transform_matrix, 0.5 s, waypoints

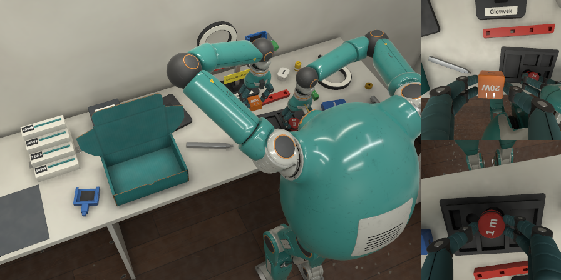R 310 -36 55, -1 1 -100, 11 99 1, 40, tips 0 -29 145, 12 28 146, -12 28 146. L 359 122 194, 1 0 -100, -10 -100 0, 39, tips 0 28 145, 12 -28 147, -12 -28 147. Base. Camera -480 643 1307, 54 -23 -81, -39 -92 0
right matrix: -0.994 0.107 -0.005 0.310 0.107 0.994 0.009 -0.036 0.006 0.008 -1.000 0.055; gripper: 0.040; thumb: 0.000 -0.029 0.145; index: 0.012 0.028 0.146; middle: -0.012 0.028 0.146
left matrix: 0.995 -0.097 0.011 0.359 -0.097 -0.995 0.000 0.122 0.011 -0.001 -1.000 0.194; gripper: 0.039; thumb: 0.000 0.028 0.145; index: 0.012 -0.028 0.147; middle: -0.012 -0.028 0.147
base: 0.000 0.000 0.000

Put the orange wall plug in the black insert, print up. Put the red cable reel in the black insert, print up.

right matrix: -0.994 0.106 -0.006 0.311 0.106 0.994 0.009 -0.032 0.007 0.008 -1.000 0.046; gripper: 0.025; thumb: 0.000 -0.013 0.140; index: 0.012 0.014 0.142; middle: -0.012 0.015 0.143
left matrix: 0.995 -0.097 0.011 0.359 -0.097 -0.995 -0.001 0.122 0.011 0.000 -1.000 0.194; gripper: 0.024; thumb: 0.000 0.013 0.141; index: 0.012 -0.014 0.143; middle: -0.012 -0.014 0.143
